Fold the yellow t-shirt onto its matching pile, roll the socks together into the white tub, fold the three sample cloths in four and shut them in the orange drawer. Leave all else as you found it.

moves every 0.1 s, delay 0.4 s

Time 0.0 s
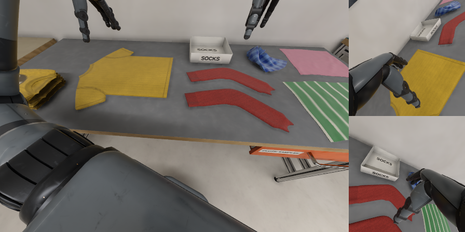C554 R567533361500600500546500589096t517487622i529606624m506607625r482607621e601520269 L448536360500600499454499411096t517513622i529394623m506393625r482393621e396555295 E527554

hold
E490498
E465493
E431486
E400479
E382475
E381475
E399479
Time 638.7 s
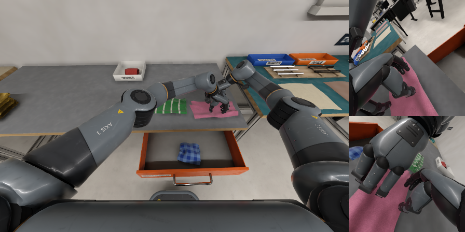C552 R569628383500600500400500500050t516514624i527580625m506580625r484580621e593568302 L568631358499600500400499499049t516486623i527420625m506420625r484420621e482564304 E500552

Re502501500 L500499500e498499502
R500499500e504503499 Le496500504
Re505506499 L500499500e494502505
Re505508499 Le493503506
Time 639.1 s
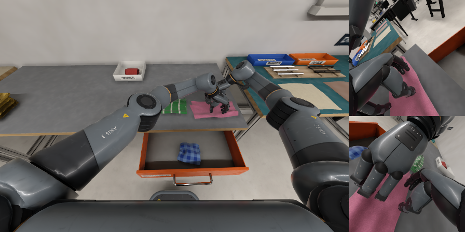C552 R569629383500600500400500500050t516514624i527580625m506580625r484580621e593568302 L569632359500600500400500499049t516486623i527420625m506420625r484420621e484565302 E500552

Re506509499 L500499500e493504506
Re506510499 Le494506505
Re505511499 L500499499e494507504
Re504511499 Le495506504
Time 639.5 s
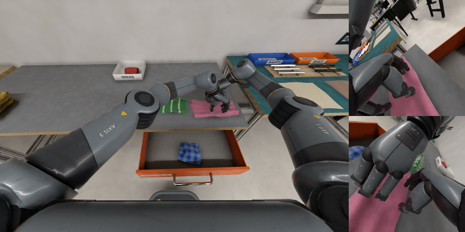C552 R569626383500600500400500500050t516514624i527580625m506580625r484580621e594567302 L569629359499600500400499499049t516486623i527420625m506420625r484420621e483563304 E500552

Re504510500 Le496506503
R499500500e503508500 Le497506502
Re502507500 L500500499e498505502
hold
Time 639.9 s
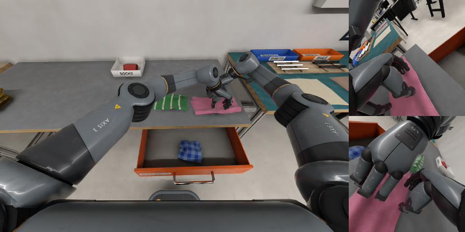C552 R569618383500600500400500500050t516514624i527580625m506580625r484580621e597563301 L569621359499600501400499499049t516486623i527420625m506420625r484420621e480557306 E500552

hold
hold
hold
hold
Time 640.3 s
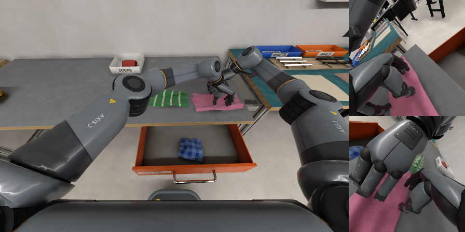C552 R569612383500600500400500500050t516514624i527580625m506580625r484580621e598560301 L569614359499600500400499499049t516486623i527420625m506420625r484420621e478553307 E500552

R500503499 L500503500
R500505499 L500506500
R500507499 L500507500500501499500
R500508499500499499500 L500507500
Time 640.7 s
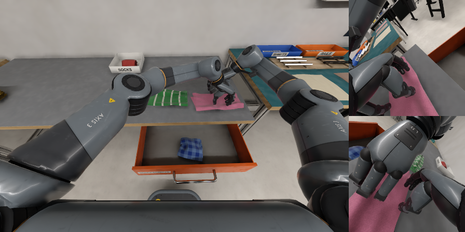C552 R569611383500600500400500500050t516514624i527580625m506580625r484580621e598560301 L569614359499600500400499499049t516486623i527420625m506420625r484420621e478553307 E500552

R500508499 L499507500
R499506500 L499506500
hold
R500501500 L500501499
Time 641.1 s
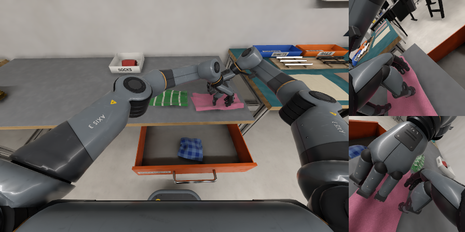C552 R569614383500600500400500500050t516514624i527580625m506580625r484580621e598561301 L569616359500600500400500500049t516486623i527420625m506420625r484420621e479554307 E500552

hold
L500500500
hold
hold
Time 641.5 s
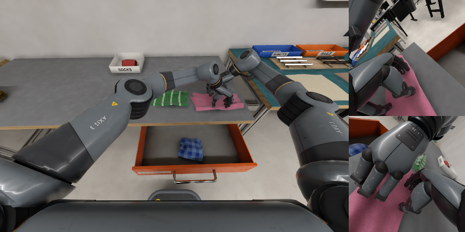C552 R569616383501600500400501499050t516514624i527580625m506580625r484580621e597562301 L569618359500600500400500500049t516486623i527420625m506420625r484420621e479556307 E500552

hold
R500501500 L500502500
R500503500 L500505500
R500504500 L500506500
R500504500 L500506500
R499503500 L500506500
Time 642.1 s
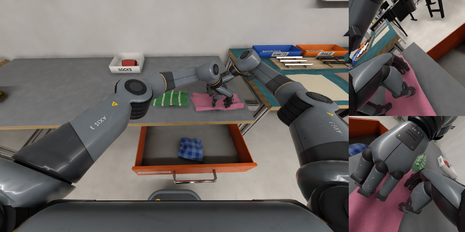C552 R569616383501600500400501499050t516514624i527580625m506580625r484580621e597562301 L569619359500600500400500500049t516486623i527420625m506420625r484420621e479556307 E500552

R499502499 L499507500
R500502500
R501503501 L500505500
hold
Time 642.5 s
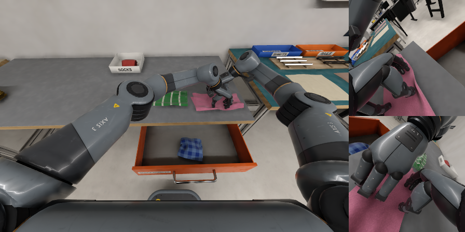C552 R569617383501600500400501499050t516514624i527580625m506580625r484580621e597563301 L569621359500600500400500500049t516486623i527420625m506420625r484420621e480557306 E500552

R500503501 Lt501500501i500499500
L499504500
Lm500499500
R501503501
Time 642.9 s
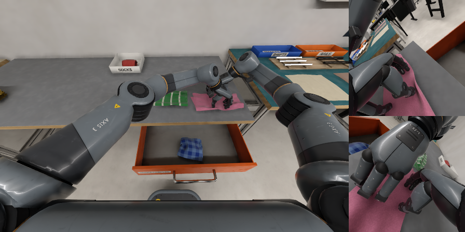C552 R569618383500600500400500499049t516514624i527580625m506580624r484580621e597563302 L569621359500600500400500500049t516486623i527421625m506420625r484420621e480557306 E500552

Rt501499500
Lt502501500
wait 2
R500504500t500503500i500497500m500498500r500497500 Lt501498500i500503500m500503500r500503500
Rt500505500i500495500m500495500r500495500 L500504500t501495500i500505500m500505500r500505500
Lm500505500
Rt500505500i500495500m500496500r500495500 Li500505500m500505500r500505500
Rt500504500i500495500m500496500r500495500 Lt500495500i500505500m500505500r500505500
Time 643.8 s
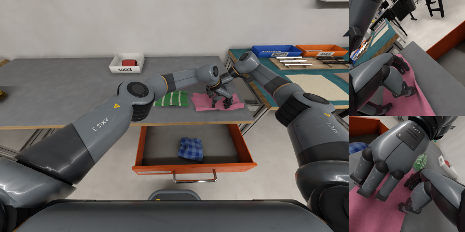C552 R569618383500600500400500499050t517514624i527580625m506580624r484580621e597563302 L569620359500600501400500500050t516486624i527420625m506419625r484420621e480557307 E500552

Rt500504500i500495500m500496501r500495500 Li500505500m500505500r500505500
Rt500504500i500495500m500496501r500495500 Lt500495500i500505500m500505500r500505500
Rt500505500i500495500m500496500r500495500 Lt501495500i500505500m500505500r500505500
Rt500505500i499495500m500495500r500495500 Lt501494500i500505500m500505500r500505500
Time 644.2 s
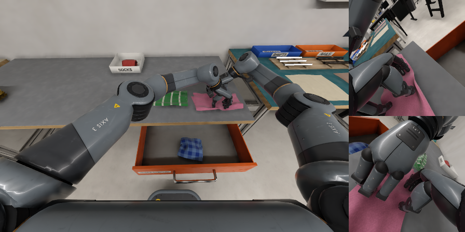C552 R569618383500600501400500499042t517517624i526575625m506575624r485575621e597563302 L569620359500600501400500500042t516484624i526425625m506425625r485425621e480557307 E500552

Rt500505500i499495500m500495500r500495500 Lt501494500i500505500m500505500r500505500
Rt500505500i499494500m500496500r500495500 Lt501494500i500505500m500505500r500505500
Rt500506500i499494500m500495500r500495500 Lt501493500i500505500m500505500r500505500
R501504501t500506500i499494500r500495500 Lt501493500i499505500m500505500r500505500
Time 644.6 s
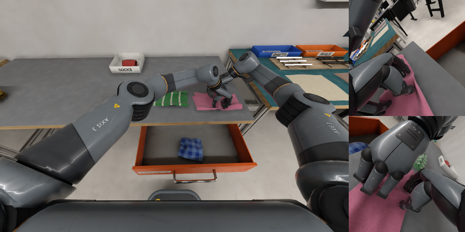C552 R569618383500600501400500499033t517521624i526570625m506570624r485569621e597563302 L569620359500600501400500500033t516481624i526431625m506431625r486432621e480557307 E500552

Rt500506500i499494500m500496501r500495500 Lt501493500i499506500m500505500r500505500
Rt500506499i499493499m500496500r500495500 Lt501493500i499506500m500505500r500505500
Rt500506499i499493499m500495500r500495500 L500504500499500500500t501493500i499506500m500505500r500505500
Rt500506500i499494500m500495500r500495500 Lt501492500i499506500m500505500r500505500
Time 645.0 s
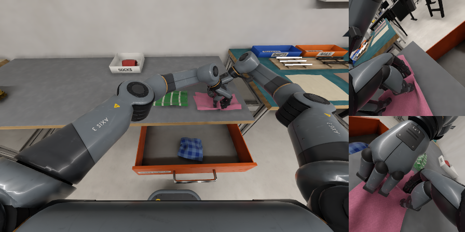C552 R569618383501600500400501499022t517526624i525564625m506564624r486562621e597563302 L569620359500600501400500500022t516476624i525436625m506437625r486438621e480557307 E500552

Ri500495500m500495500r500495500 L500505500t501492500i499507500m500505500r500505500
Rt501506500i499494499m500495500r500495500 Lt501491499i499508499m500506500r500505500
R501504501t501501499i499493498m500494499r500495500 Lt501495498i499508498m500506499r500505500
Rm500494499r500496500 L500505500t501492498i500505499m500502499r500504500
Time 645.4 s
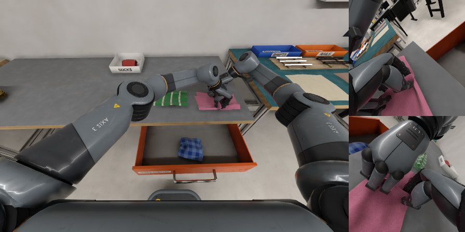C552 R569618383501600500400501499010t516531624i524556625m506559624r487556621e597563302 L569620359500600500400500500009t516469624i524443625m506444625r487444621e480557307 E500552

Rm500494500 Lt502485496i499507498m500503498
Rm500495500 Lt503478494i499510496m500504497
Rt501509498m500499499 L499504500t504475492i499512495m500505497
Rt501516496i499494498m500499498
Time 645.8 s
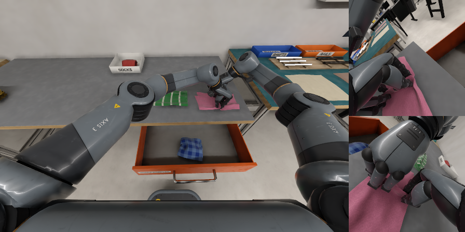C552 R569618383501600500400501499004t517533624i524552625m506554625r487550621e597563302 L569620359501600500400501500003t515467625i524448625m506448626r487450621e480557307 E500552

Rt502520494i499491496m500497497 Li499513495
Rm500496498
hold
L500505500
